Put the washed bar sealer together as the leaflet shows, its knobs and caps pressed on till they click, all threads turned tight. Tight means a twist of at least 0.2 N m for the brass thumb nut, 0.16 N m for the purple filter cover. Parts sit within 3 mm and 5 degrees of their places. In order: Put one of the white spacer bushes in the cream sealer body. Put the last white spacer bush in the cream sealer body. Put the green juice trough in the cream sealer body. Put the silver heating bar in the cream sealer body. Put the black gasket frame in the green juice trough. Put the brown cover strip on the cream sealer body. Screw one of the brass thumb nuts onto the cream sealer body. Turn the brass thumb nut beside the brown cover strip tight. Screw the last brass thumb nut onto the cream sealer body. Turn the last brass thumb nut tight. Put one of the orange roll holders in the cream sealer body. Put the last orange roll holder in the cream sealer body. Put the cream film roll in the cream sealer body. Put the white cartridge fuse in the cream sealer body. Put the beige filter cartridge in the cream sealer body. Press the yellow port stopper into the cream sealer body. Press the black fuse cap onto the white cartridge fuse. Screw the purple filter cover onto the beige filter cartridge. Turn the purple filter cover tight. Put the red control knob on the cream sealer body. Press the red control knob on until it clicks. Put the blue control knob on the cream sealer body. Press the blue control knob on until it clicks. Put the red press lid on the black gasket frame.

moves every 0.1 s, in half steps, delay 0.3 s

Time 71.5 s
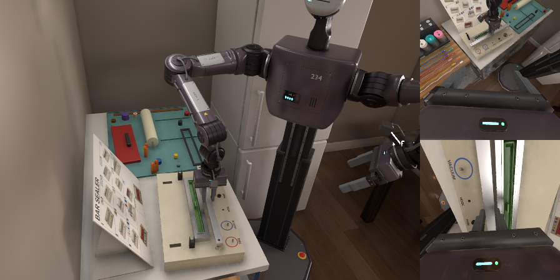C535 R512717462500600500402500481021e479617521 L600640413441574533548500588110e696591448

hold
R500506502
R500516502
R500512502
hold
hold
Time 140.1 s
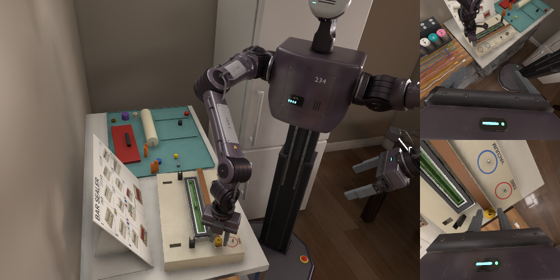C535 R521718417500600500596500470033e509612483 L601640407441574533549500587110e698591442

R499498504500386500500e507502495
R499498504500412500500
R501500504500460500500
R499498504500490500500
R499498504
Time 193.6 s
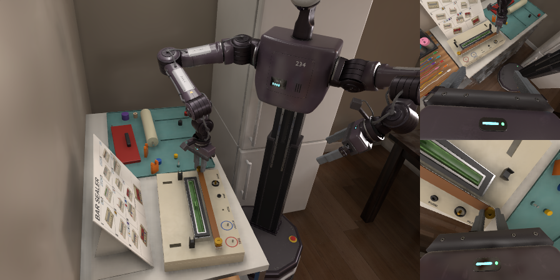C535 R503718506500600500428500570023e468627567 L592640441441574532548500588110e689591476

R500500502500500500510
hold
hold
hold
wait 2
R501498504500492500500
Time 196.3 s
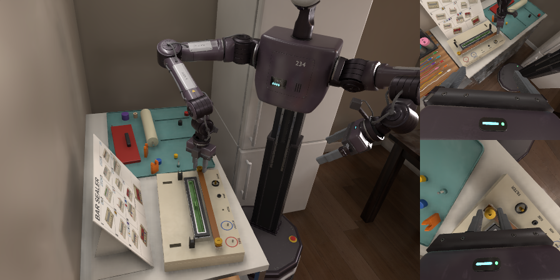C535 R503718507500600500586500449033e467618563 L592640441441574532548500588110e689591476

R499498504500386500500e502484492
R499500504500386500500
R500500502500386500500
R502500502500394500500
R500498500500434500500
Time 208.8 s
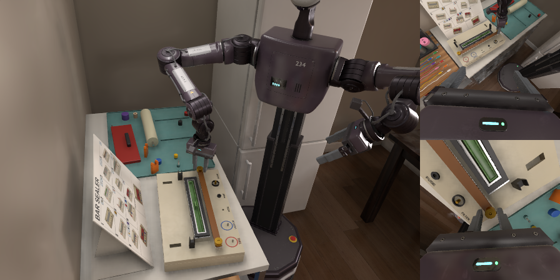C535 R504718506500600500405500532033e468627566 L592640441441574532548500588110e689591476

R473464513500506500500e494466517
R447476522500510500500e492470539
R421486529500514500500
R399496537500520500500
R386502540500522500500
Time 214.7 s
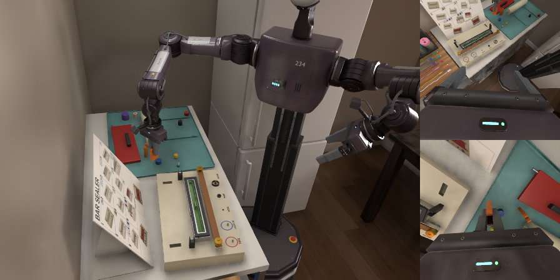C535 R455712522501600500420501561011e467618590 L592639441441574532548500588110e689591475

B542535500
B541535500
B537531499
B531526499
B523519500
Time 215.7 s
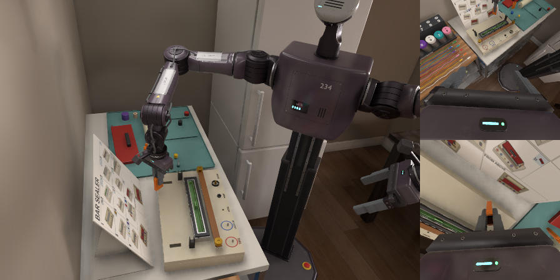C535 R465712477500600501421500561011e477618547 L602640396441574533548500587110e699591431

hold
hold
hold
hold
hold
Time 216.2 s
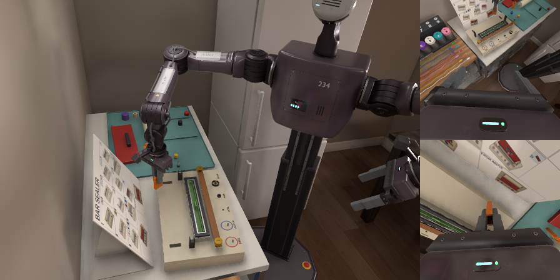C535 R464713479500600500421500561011e476618547 L601640398441574533549500587110e698591431

hold
R504494493500490500500
R508492481500480500500
R512490472500470500500
R515490464500460500500
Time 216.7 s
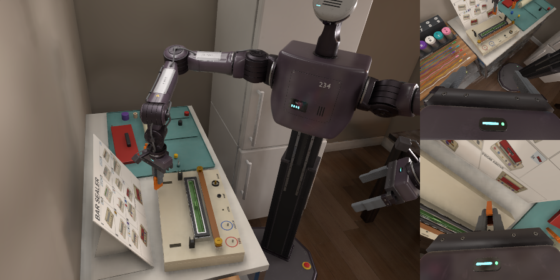C535 R465712479500600500420500560011e477618547 L602639398441574533548500587110e699591431

R518490459500450500500
R519492455500444502500
R520494451500440502500
R520494449500438500500
R521494447500440500500e504490440
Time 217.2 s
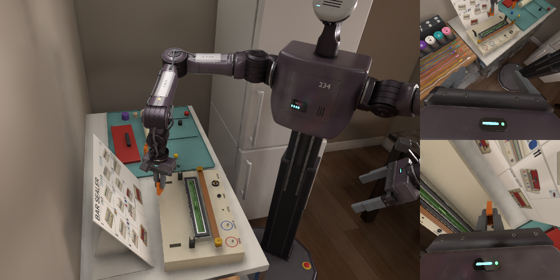C535 R468710469500600500404500526011e476618540 L602640397441574533548500587110e699591431

R520494449498440500500
R520494449498438500500
R520496451500438500500
R520496449500440502500
R520498449500438502500
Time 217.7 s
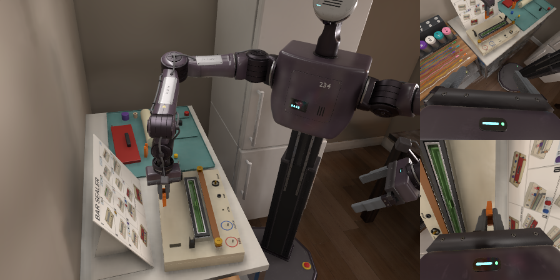C535 R474709454500600500405500468011e476616526 L602640397441574533548500587110e699591431

R520498449500438500500
R520498449498440500500
R520498451498440500500e522488443
R520496451500438500500
R520496449500438500500
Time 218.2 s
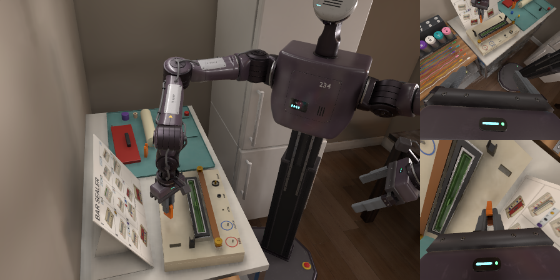C535 R479709439500600500439500421011e480615511 L602640397441574533548500587110e699591431

R520498451500440500500
R517500456498446502500
R516502462498454502500
R511508474500464500500
R507514483500474500500
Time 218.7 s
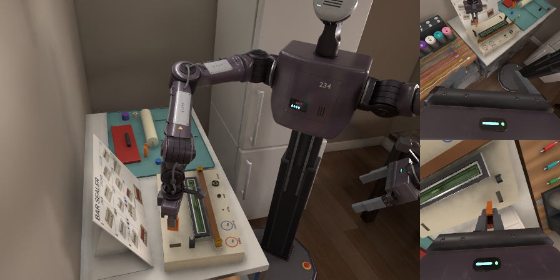C535 R484709425500600500493500400011e487613496 L602640397441574533548500587110e699591431

R504520491498486500500
R500522498500494500500
R502518502500498500500
R501512504
hold
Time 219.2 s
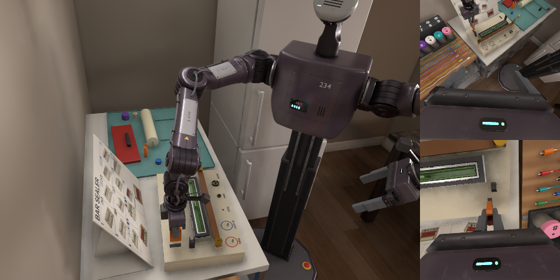C535 R486713418500600500519500402011e493614488 L602640397441574533548500587110e699591431

hold
hold
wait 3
R500508502
R500516502
R501518504
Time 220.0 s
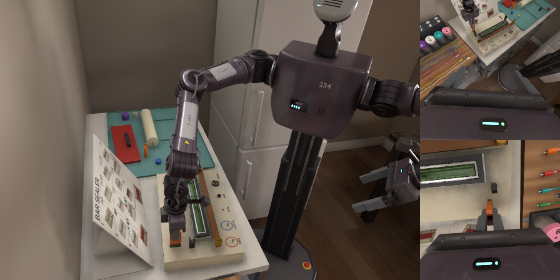C535 R487715418500600500519500402011e493616487 L602640397441574533548500587110e699591431

R502516502
R500510502
hold
hold
hold
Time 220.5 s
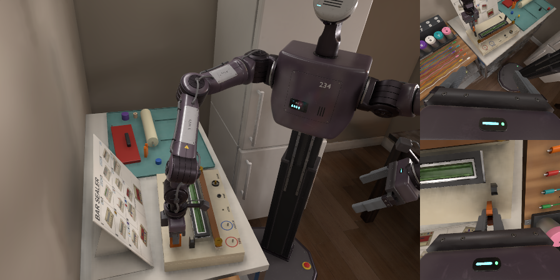C535 R486719418500600500519500402011e494618486 L602640397441574533548500587110e699591431

R501504504
R501510504
R499514504
R499512504
R499506504
hold
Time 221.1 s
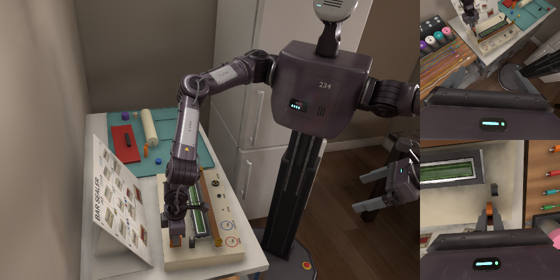C535 R487721418500600500519500402011e495619486 L602640397441574533548500587110e699591431

hold
hold
R499502504500500500516
hold
hold
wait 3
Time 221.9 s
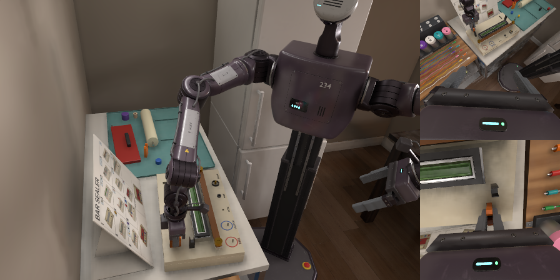C535 R486722418500600500519500402011e495620486 L602640397441574533548500587110e699591431

R501482504
R501454504
R499440504
R500444508
R496454522502494500500
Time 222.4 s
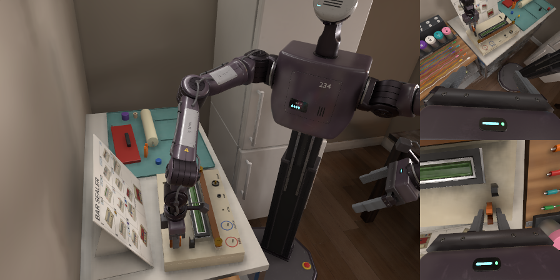C535 R486720418500600500519500402027e495620486 L602640397441574533548500587110e699591431

R488464540500488500500e480472531
R476476569500482500500e465470554
R466486597500474498500
R463492615500470498500
R459494620500468500500
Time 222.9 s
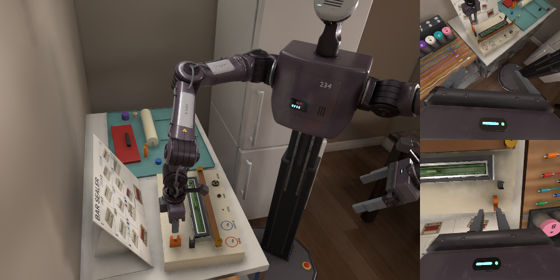C535 R485708422499600500524500403027e490611492 L602640397441574533548500587110e699591431

R459498622500466500500
R459500622500466500500
R459500620502466500500
R461500621502466500500
R461502623500466498500
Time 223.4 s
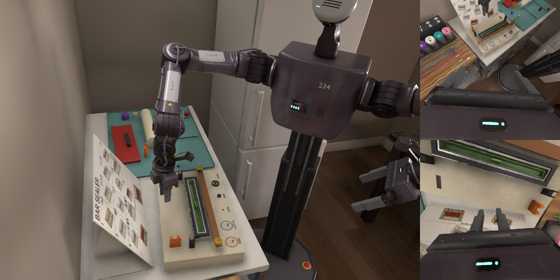C535 R473706455500600499553500415027e478607521 L602639398441574533549500587110e699592431

R461504623500466498500
R459504622502466500500
R459504620500464500500
R461506621500464500500e539530591 L502500500
R461508621502466502500e540518577
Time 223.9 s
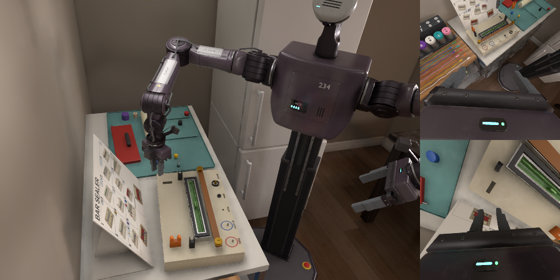C535 R462707489500600500577499437027e478612554 L602640397441574533549500587110e699592431

R461508621502466502500e538504565
R461510623500466500500e538494557
R460508618500466500500e534486546
R463510615500466500500e528488534
R467516602500470500500e518488522
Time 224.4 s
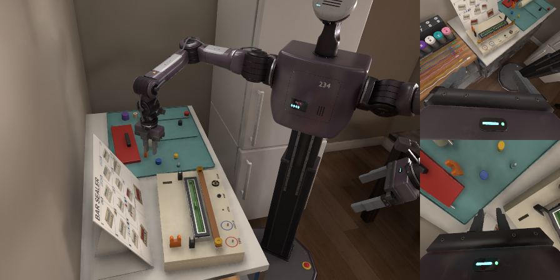C535 R451709522500600500594500465027e489619579 L602640397441574533549500587110e698591431

R474522580502476502500e510482510
R483526554502484502500
R495526525500492500500
R500522508
R502514502
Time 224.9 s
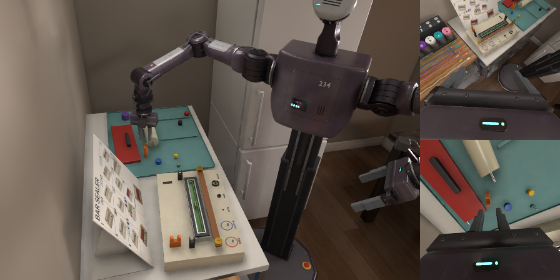C535 R441714550500600500600500492027e497615588 L601639398441574533549500587110e698591431

R504508501
hold
hold
hold
hold
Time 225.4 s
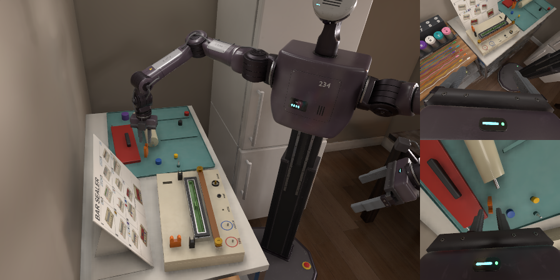C535 R440719551500600500600499494027e496615587 L601640397441574533548500587110e698591431

hold
hold
R504496499
hold
hold
R502498500
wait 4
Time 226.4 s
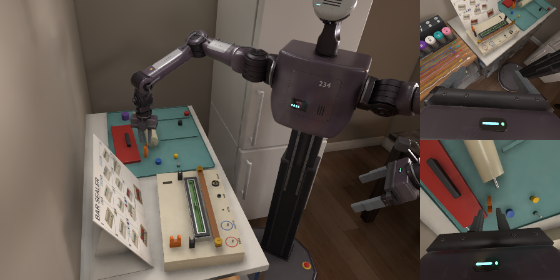C535 R441719551500600500600500494027e496615587 L602640397441574533548500587110e698591431

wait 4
R502516500
R502532502500500502500
R504538503
R504538501
R502536502
R502530500
R504516501
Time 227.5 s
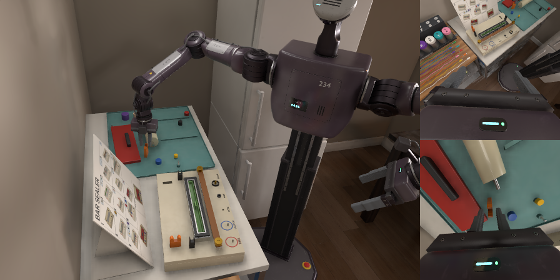C535 R441725551500600500600500494027e494615585 L602640397441574533548500587110e698591431

hold
hold
hold
R502498500500500500479
hold
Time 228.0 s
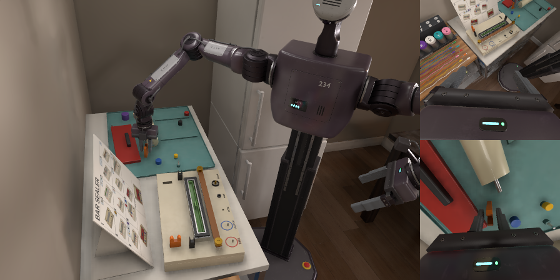C535 R441732551500600500600500494027e491615582 L601640397441574533548500587110e698591431

hold
hold
hold
hold
R502494502
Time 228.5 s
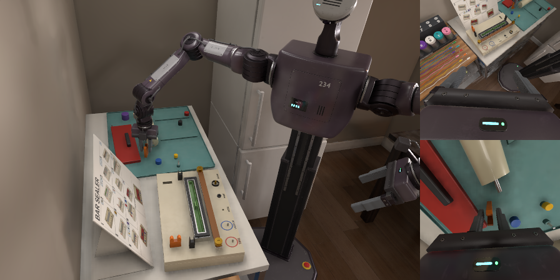C535 R441732551500600500600500494022e491615581 L601640397441574533548500587110e698591431

R502476500
R504460499e513502519
R510454490500508500500e514502519
R517456477500516500500e509504514
R524462460500526500500
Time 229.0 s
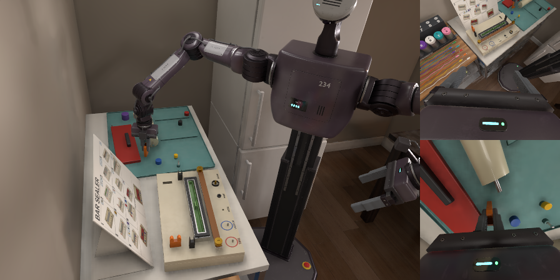C535 R441731551500600500600500494011e492615583 L601640397441574533548500587110e698591431

R532466441500536500500
R539472428500546500500
R545480417500552500500
R551486410500558500500
R553490409500562498500
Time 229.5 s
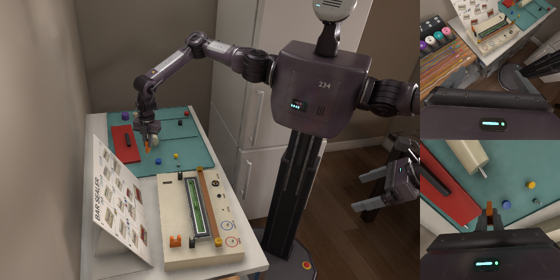C535 R444720544500600500598500478011e495616586 L602640398441574533548500587110e698591431

R553488407498562500500
R553486407500562500500
R551482410500560500500
R548480416498556500500
R539482430498546500500
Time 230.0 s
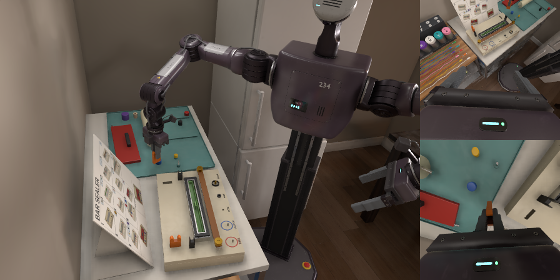C535 R459715518500600500569500427011e489617578 L602640397441574533548500587110e698591431

R531486447500536498500
R524496464500526498500
R515506476500518500500
R509514487498510500500
R505518497498504500500
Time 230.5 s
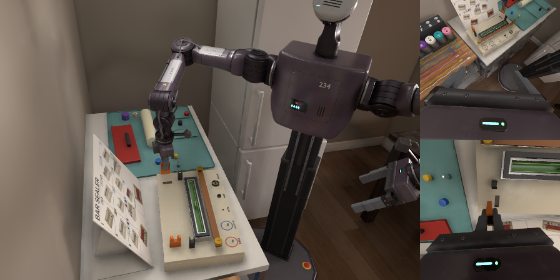C535 R469711497500600500531500405011e481616565 L602640397441574533548500587110e698591431

R502516500
R502512502
R502506502
hold
hold
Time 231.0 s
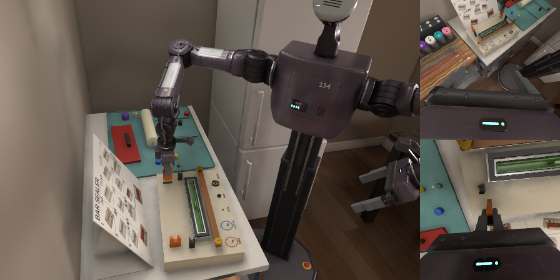C535 R472714493501600500519500402011e480617561 L602640397441574533548500587110e698591431

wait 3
R500498502
hold
R502498502
hold
hold
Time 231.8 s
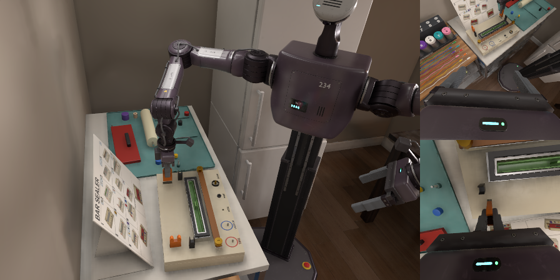C535 R472715493500600500520500402011e480617560 L602640397441574533548500587110e698591431

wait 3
R502506502502500502500
R502514500
R500518500
R500518502
R502510502
hold
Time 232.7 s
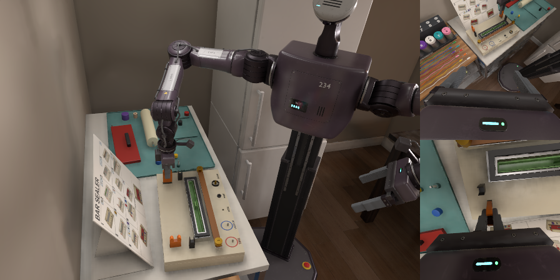C535 R472718493500600500519500402011e479617559 L602640397441574533548500587110e698591431

hold
R502504500e494496489
R502512500e495498485
R502514500e496500489
R502512502e496500489
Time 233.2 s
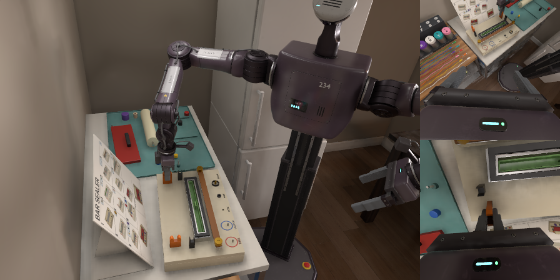C535 R472720493500600500519500402011e479617559 L602640397441574533548500587110e698591431

hold
hold
R502502502
hold
R502502502500502500540
R502502502500502500540
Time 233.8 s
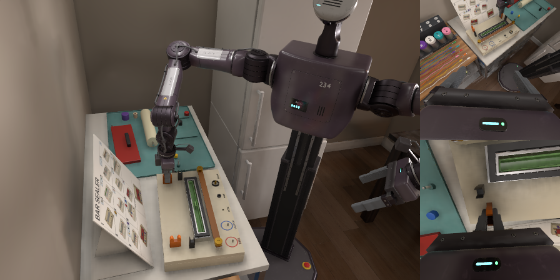C535 R472723493500600500519500402011e479617557 L602640397441574533549500587110e698591431

R502502502500500500540
R502500502500500500540
R502498500500500502540
R502498500500500502529
hold
hold
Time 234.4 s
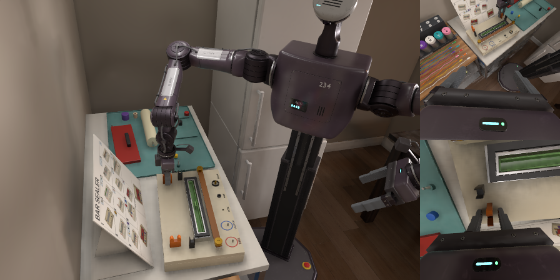C535 R472723493500600500519500402043e479617557 L602640397441574533548500587110e698591431

R502498502
hold
R502494502
R502470500
R502446500
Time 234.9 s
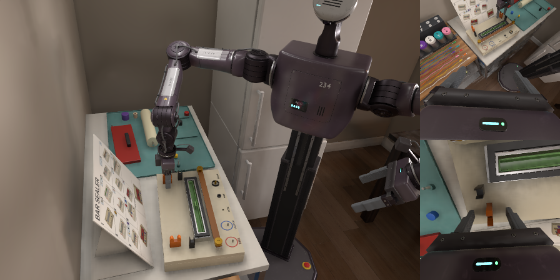C535 R472723493499600500519500402072e479617557 L602640397441574533548500587110e698591431

R501440504
R500446510500502500500
R495458525500510500500
R487472546500520498500
R477486573500534498500
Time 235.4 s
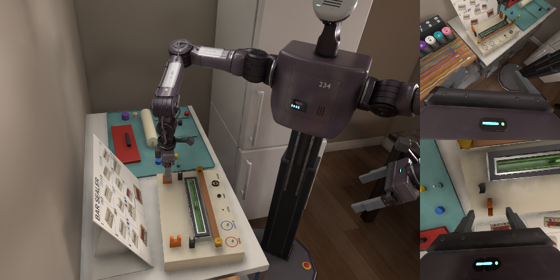C535 R472712493499600500519500402072e480616561 L602640397441574533549500587110e698591431

R469494596500544500500
R465502613500550500500
R466506620500554500500e549492569
R464508619500554500500e548476557 Le496494499
R462508617500552500500
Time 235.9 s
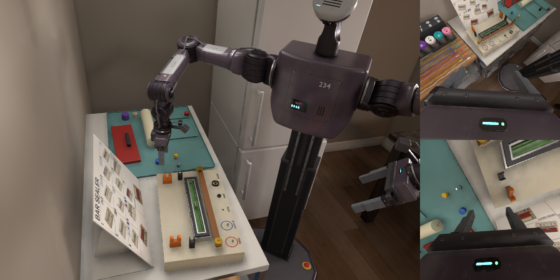C535 R466707508500600500494500400072e487617576 L602640397441574533549500587110e698591431

R462508617500554500500
R462510617500554500500
R462514619502554500500
R464514619502554500500e524502521
R465514615500552502500e520508514 Le497504495
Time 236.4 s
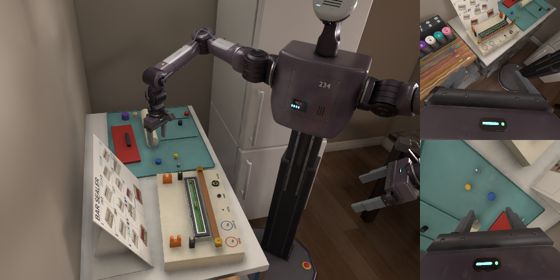C535 R455710544500600500441500419072e501613592 L602640397441574533548500587110e698590431

R466518609500550502500e509508506
R471518594500542500500
R479518573500532500500
R486520548502522502500
R493518527502512502500
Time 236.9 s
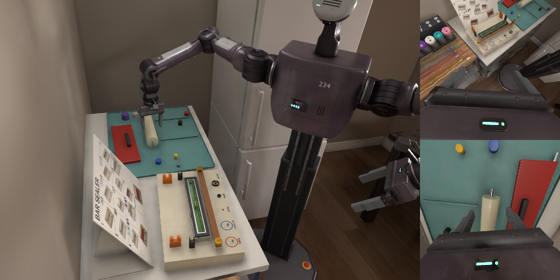C535 R444715576500600500409500458072e507613597 L602640398441574533548500587110e698591431

R497512514500506500500
R501508504
R504504501
hold
hold
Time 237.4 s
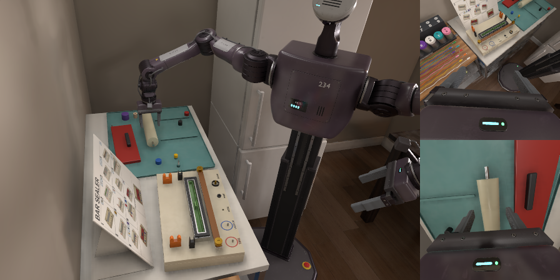C535 R441719585500600500404500472072e506615596 L601640397441574533548500587110e698591431

R502498502
hold
hold
hold
hold
hold
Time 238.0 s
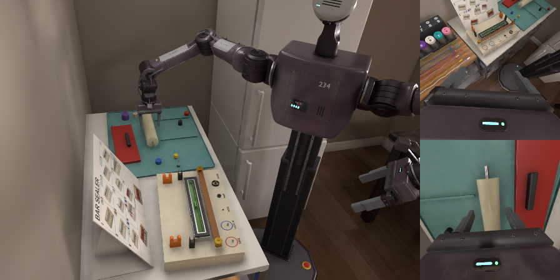C535 R441720585500600500404500472072e505615595 L602640397441574533548500587110e698591431

hold
hold
R504498499
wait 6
R495502524
R488504549
R483508564
R483512566
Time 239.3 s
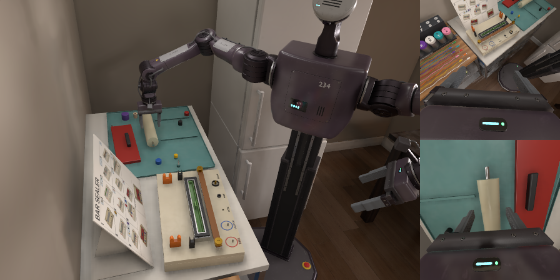C535 R441720585500600500404500472072e505615596 L601640397441574533548500587110e698591431

R487518553502500502500
R491524535
R497530516
R501536504e490526488
R504536501e490526490
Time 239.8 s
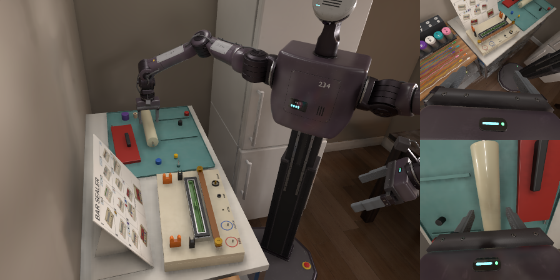C535 R436724600500600500404500472072e501616592 L601640398441574533548500587110e698591431

R502532500
R502520500
hold
hold
hold
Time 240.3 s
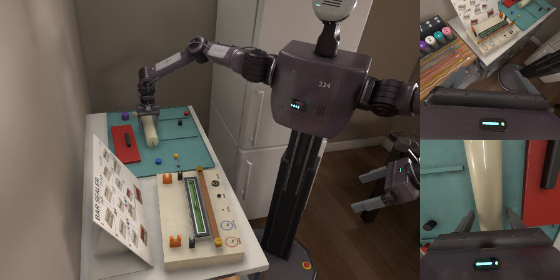C535 R436733602500600500404500472072e498622588 L601640397441574533548500587110e698591431

R504498501500500500479
hold
hold
hold
hold
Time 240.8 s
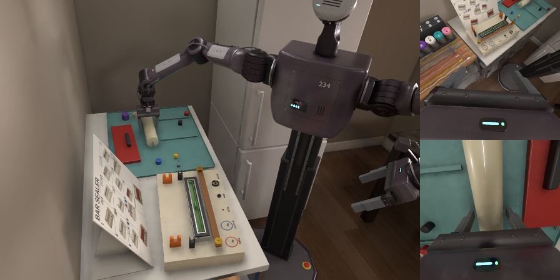C535 R436734602500600500404500472072e497622588 L602640397441574533548500587110e698591431

hold
R502494500
R504476501500500500494
R505456497
R509448485
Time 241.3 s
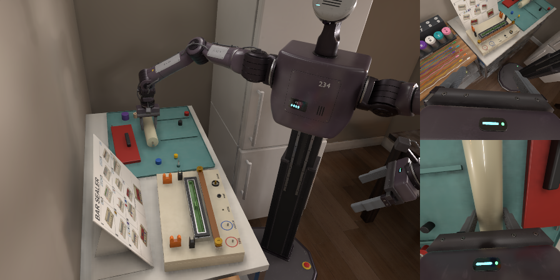C535 R436734602500600500404500472055e497622588 L601640397441574533548500587110e698591431

R515444468
R519448447500502500500
R523456427
R529462408498502500500
R533464396e518498512
